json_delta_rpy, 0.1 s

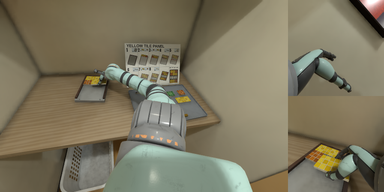R 454 -694 893, 55 17 -82, 29 -96 0, 30, tips 12 10 104, 12 67 105, 5 38 52. L 348 285 990, 79 -60 17, -55 -80 -25, 81, tips 13 10 103, 18 -89 104, 3 -89 105. Base. Head -78 41. Camera 60 -84 1401, 9 -74 -67, -97 -21 10

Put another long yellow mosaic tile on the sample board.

{"right": {"position": {"x": -0.1, "y": 2.0, "z": -1.1}, "rotation": {"roll": 0.1, "pitch": -0.2, "yaw": 0.0}, "grip": 0.18}}
